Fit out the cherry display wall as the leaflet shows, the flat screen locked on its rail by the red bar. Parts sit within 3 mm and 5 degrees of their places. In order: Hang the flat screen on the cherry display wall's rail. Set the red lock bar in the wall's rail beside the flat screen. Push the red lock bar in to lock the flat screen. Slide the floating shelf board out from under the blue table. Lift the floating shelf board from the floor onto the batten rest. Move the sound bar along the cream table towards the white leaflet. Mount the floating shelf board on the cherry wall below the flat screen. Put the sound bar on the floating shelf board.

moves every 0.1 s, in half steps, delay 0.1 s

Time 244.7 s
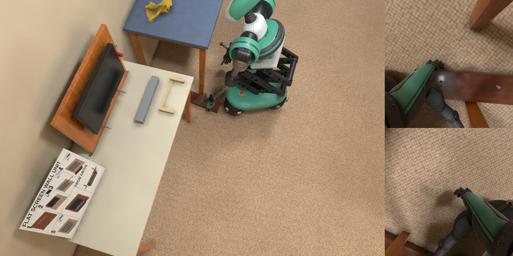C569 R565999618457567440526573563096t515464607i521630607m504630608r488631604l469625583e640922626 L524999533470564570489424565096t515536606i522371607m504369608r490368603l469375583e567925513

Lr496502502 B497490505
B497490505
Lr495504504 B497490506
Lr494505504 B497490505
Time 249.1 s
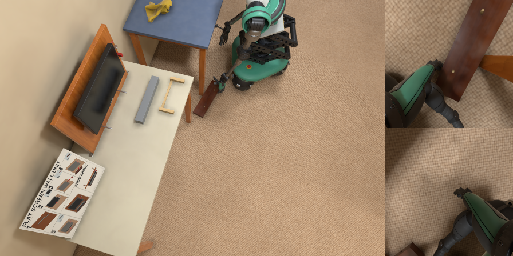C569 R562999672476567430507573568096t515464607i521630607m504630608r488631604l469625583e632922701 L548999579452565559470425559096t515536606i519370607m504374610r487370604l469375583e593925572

Li504508505
hold
hold
L500498500500500500500
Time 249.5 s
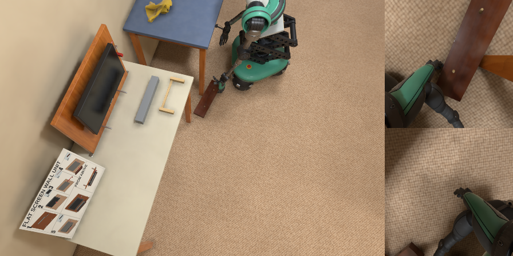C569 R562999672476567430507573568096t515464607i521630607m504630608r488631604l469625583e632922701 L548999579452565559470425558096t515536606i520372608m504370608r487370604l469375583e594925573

R500502500 L504498497i504506504
R502506500 L508496497i503504503
R502512500 L511486494i502502501
R502516500 L515476494500502502500i501500500
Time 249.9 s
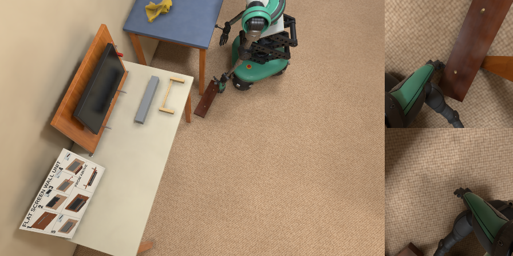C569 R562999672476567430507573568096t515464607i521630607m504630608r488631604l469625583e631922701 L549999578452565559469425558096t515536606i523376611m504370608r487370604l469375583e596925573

R502520500 L518468501500506500500i499497498
R504520499 L514464514500510500500i498495497
R504522499 L513468532500520502500i497495497e556494497
R502520500 L513476546498530502500e538494482
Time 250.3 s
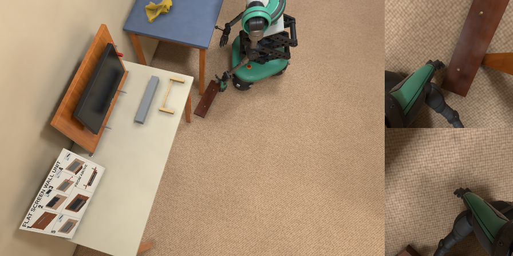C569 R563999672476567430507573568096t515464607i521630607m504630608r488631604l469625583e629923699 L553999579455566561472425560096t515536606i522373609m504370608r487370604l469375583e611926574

R504520499 L515484558498536500500e522494474
R504518501e483504505 L516486562500538500500e512496474
R502514502e483502511 L516488560500538500500e504498471
R500510502e487502510 L515488556500536500500e498498472
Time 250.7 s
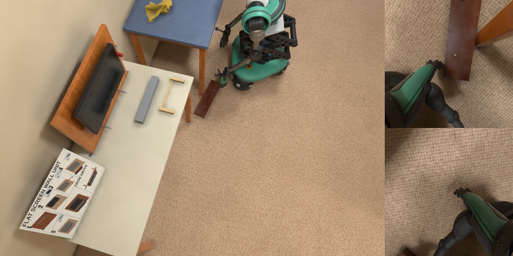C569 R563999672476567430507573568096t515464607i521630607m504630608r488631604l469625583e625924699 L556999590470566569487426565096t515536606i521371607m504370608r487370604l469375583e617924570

L511490543500528500500e495498479
L506494527500518500500e494498485
L504498514500510500500
R502500500
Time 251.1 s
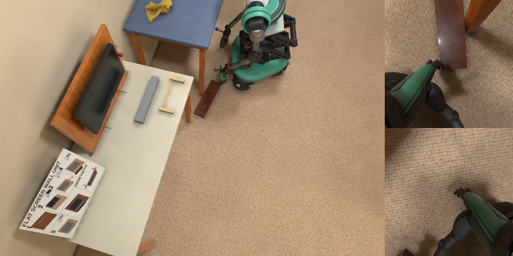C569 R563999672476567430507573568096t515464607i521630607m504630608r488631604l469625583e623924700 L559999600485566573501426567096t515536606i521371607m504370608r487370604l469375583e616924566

hold
hold
hold
B498507497
B495518491
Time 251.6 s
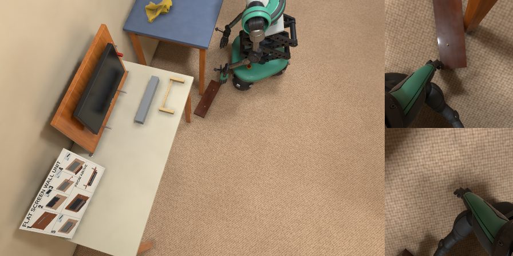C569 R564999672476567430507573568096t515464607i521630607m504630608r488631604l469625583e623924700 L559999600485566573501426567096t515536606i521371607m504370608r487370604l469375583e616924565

R500498500500500502500 B492532484
B490542479
B488550476
B487555474
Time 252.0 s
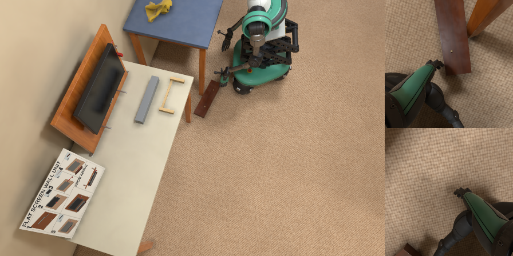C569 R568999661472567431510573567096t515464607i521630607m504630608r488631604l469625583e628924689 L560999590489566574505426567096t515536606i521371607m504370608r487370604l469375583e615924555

B486556473
B487553473
B489547476
B491539481
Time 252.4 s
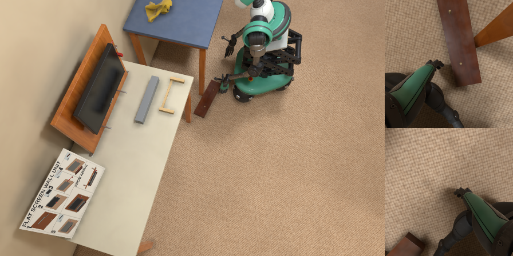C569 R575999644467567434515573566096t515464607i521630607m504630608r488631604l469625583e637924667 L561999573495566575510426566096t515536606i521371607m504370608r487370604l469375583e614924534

B493528487
B496515493
B500508495
B503515491
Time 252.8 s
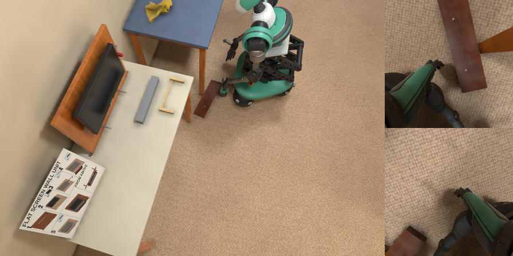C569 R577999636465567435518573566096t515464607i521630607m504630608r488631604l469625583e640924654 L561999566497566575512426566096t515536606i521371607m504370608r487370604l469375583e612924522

B507531482
B510546475
B512554470
B512555469
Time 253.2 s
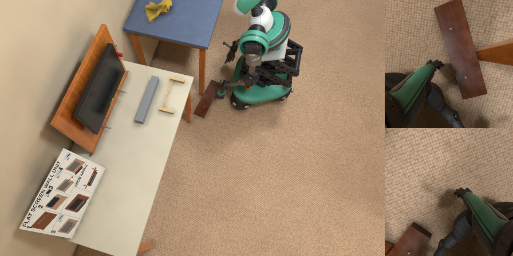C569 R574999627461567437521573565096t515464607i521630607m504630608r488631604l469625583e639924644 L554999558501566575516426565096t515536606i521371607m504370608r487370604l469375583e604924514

B511551471
B509541477
B506526485
R500500500 B503512493
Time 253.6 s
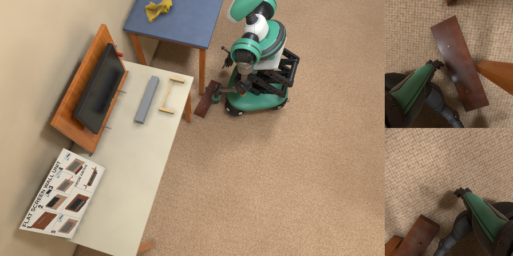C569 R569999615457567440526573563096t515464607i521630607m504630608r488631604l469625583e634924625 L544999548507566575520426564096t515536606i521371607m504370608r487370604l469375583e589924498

B503509496
B506519494
B512534490
B517546486
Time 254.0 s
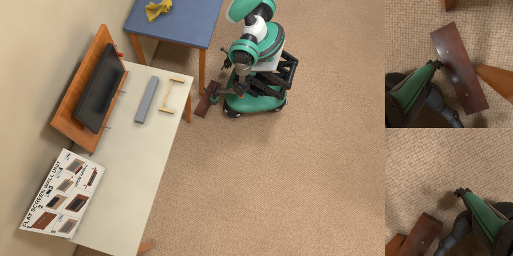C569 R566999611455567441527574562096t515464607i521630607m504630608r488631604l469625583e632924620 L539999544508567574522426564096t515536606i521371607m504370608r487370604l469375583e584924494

B520554484
B521558482
B521558482
B520554483
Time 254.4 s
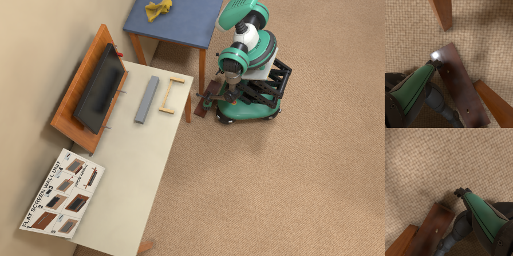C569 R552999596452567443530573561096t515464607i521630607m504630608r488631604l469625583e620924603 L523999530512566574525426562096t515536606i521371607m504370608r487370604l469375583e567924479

B518546485
B514536488
B509524492
hold
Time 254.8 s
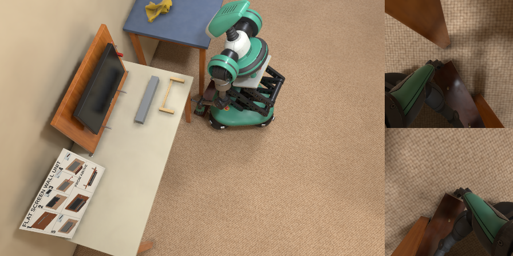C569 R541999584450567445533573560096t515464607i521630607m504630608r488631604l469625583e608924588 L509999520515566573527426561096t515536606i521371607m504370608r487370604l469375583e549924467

hold
hold
R503506501502496499500 L501506497500502500500 B500501500
R504514500503490498500 L503514493500504500500
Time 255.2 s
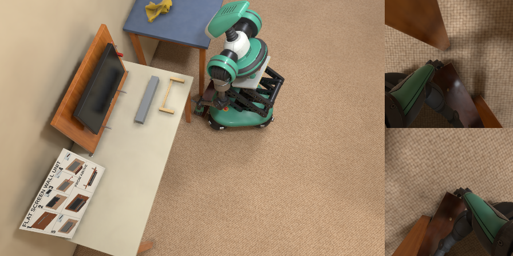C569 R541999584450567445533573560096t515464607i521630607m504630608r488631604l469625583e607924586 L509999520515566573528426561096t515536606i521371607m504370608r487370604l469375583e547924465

R507526500503484498500 L505524492498506501500
R508534502503482498500 L505530492497506502500
R508534502502488499500 L504532495498504501500
R503532501502494499500 L501532497
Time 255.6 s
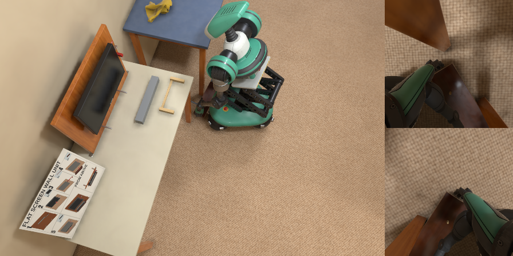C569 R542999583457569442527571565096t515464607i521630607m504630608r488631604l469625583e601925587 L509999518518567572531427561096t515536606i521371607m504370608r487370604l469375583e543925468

R500530500 L500530500
R498528497 L500528500
R499522494498500501500 L502522503
R497514492 L503514508
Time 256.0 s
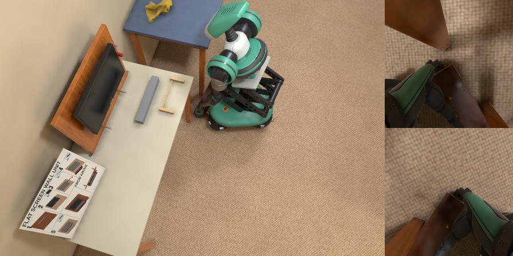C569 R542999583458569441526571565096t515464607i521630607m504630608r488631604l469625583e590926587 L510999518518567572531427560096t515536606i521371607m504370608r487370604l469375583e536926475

R495508492 L504506510500500500500
R494502487 L506502513502500499500
R495500489 L505500511
R496500490497500499500 L504500510
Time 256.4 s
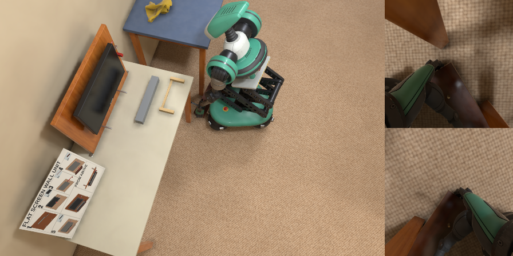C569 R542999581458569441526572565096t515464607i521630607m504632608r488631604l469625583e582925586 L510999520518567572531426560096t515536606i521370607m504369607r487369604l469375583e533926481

R496498493 L504498507r500500501
L503498505502500499500m500502501
R499498494m500497502 Lm501503502
Ri500498501m499496502
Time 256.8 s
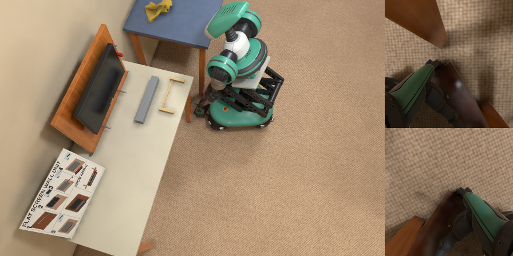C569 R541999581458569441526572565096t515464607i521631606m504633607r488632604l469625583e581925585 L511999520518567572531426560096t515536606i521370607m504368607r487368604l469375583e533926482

Rr500499501 Li501501500m500504502
Ri500497502m499495503 Lr500502501
R496496490 L503498508m500504502
R495496489497500502500 L505496511503500498500i500501501m500504503
R493496485495500503500i499497502m499494503r499498501 L508496516
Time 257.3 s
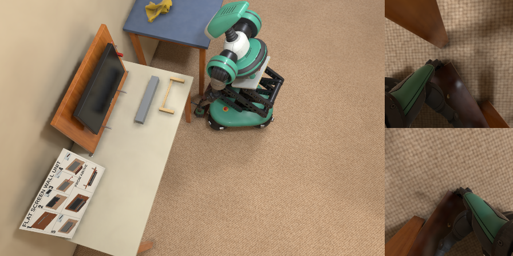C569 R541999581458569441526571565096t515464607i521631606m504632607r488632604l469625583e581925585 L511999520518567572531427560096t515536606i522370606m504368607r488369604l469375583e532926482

R492496479 L509494518506500499500r500502502
R491494478494500501500i499496503m499493504 L508494521m499506504
R491494478492500503500m499492505 L509494522508500497500i499503502m499508504r500504503
Ri499494505m499490506r500496503 Lm499509505
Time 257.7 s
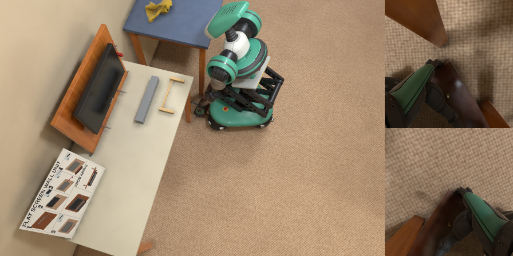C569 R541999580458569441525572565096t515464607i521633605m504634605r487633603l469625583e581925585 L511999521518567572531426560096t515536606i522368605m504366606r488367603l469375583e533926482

Ri499493505 Li499504503r500506504
Ri499492506m499489507r499495504 Li499505503m499510506
R489494479i499492506m499488507r499495504 Li499505504m499511507r500507505
Ri499491506m499488507r499495504
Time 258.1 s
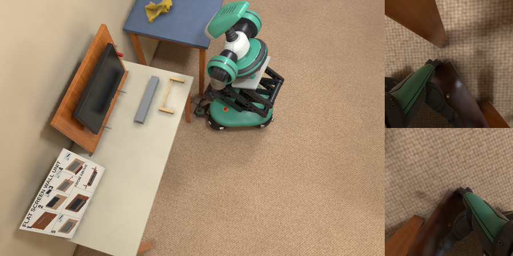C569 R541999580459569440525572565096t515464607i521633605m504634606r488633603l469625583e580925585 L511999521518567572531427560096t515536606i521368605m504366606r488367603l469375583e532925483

Rm499487507 Li500505504m500512507
Rr500495503 Li500506504r500507505
R490490476i500491505r500495503 L511490521m500512507
R490488476m499487506 L511486521m499513507r499507505
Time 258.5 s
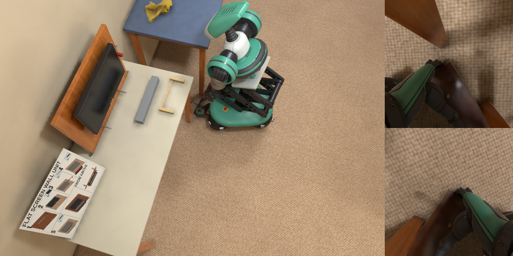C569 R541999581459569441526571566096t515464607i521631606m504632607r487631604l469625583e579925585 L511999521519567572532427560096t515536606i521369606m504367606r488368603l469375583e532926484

R491482475i500491506m499487507 L512482523
R491478475m499486507 L512478523i499506504r499508505
R490472476 L512472523m499514507
R488468477i500490506m499485507 L512468523m500515507
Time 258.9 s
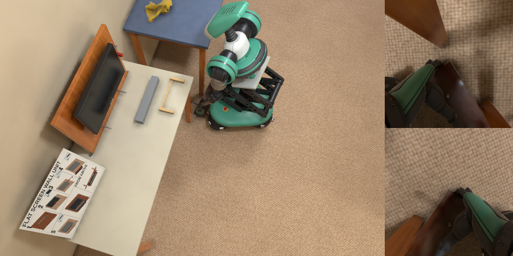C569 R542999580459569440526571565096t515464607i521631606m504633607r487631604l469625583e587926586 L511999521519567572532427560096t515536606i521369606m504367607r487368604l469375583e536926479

R490464476i500490506m499484507e558496506 L513464525r500509505e533496458
R490460476r500495504 L513460525i500507505m500516508
R490460476 L514460522
R490462476i500490506m499483507 L512464523m500517508
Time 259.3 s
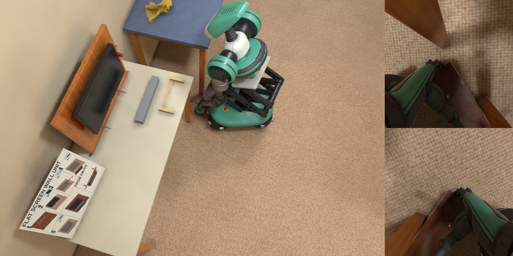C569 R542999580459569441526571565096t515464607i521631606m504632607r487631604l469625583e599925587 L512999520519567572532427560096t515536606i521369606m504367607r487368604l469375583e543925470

R488472477 L511472526r500509505
R488480477i500489506 L512480526
Ri500489507 L510486524m499517507
Rm500482508r500495503 L510492524i500507504m499518507r500509506
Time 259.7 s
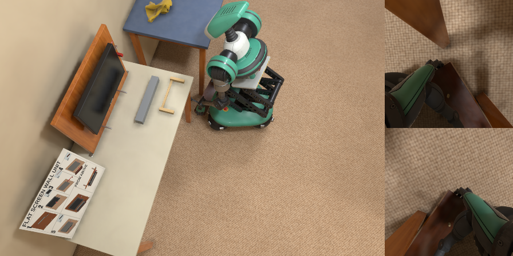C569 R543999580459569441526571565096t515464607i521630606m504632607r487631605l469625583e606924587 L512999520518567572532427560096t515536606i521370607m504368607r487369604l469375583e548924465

hold
hold
Rr501495502 B496500500
R486494474 Lm499518507 B484498503
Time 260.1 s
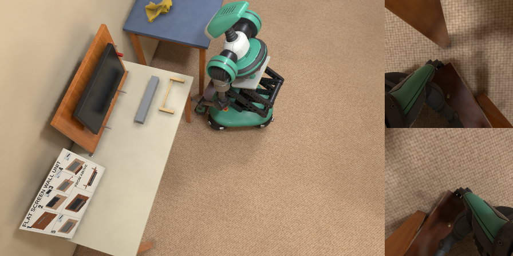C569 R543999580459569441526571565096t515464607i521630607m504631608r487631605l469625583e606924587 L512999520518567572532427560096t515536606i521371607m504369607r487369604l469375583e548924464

B468495506
Rm499482508 B455493508
Rm499481507 B450492509
Rr500496503 Lm499518508 B455493508
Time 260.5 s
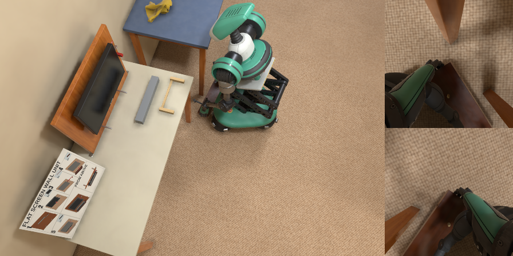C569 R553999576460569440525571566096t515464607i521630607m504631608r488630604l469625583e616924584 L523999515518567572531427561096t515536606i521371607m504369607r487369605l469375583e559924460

Lr500508505 B467495506
Li499505504m500519508 B483498503
B494505503
Rr500497502 B496516505
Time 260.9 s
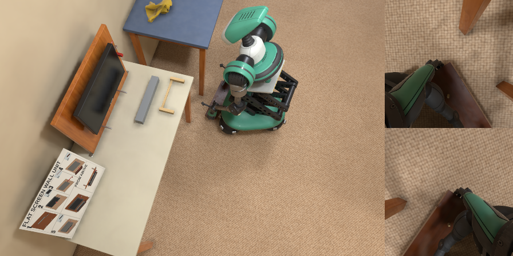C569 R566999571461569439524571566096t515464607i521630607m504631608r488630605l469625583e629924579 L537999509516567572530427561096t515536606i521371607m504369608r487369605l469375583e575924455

B491529509
Rm499481508r499497502 L508494526510500497500i500506503 B485540513
Lm499520508 B481547516
Rm498480508 L508496527r501508505 B480550517
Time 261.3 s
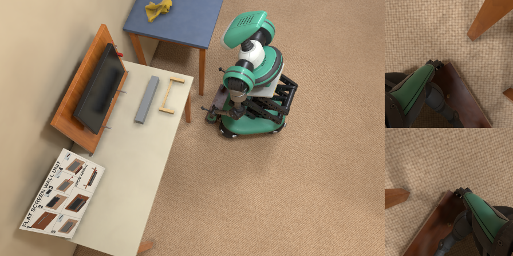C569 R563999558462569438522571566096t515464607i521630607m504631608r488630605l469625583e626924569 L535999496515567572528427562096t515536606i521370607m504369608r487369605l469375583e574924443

Li500505503 B481549516
B484544514
Rr500498502 B487535512
Rm499480508 B491524508
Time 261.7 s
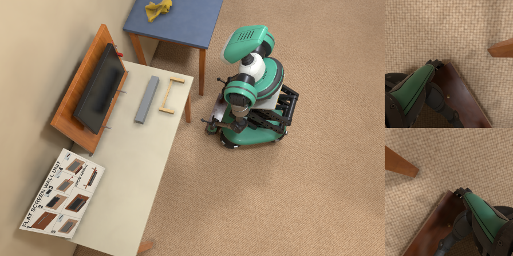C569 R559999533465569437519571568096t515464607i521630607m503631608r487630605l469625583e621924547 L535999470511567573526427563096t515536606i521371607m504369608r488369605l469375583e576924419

B496511504
B500508501
Rr501497502 Lm499521508r500507504 B502517502
Rm500479507 B502532503
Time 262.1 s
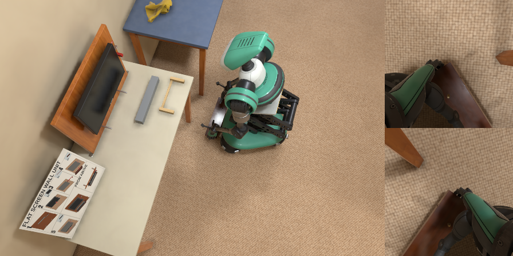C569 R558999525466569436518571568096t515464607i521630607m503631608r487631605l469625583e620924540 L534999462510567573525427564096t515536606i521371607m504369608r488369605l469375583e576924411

Ri501489507 Li500504503 B503546504
Rr501498501 B503556505
Rm499479508 B504561505
Rm499479508r500498501 B504563505
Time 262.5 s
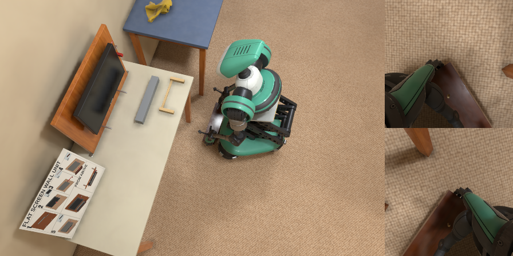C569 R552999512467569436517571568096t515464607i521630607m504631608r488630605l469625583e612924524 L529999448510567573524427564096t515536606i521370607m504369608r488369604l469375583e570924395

B504562505
Lm499522508 B504558505
Ri500490507 B503550505
B503539504
